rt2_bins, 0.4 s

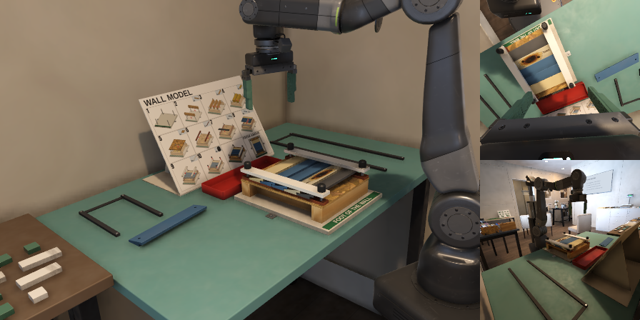R 474 210 270, 0 0 -100, 0 100 0, 110. Base. Camera -475 748 534, 85 -40 -36, -44 -90 -5

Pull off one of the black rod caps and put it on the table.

0 129 129 128 128 128 128 0 165 135 149
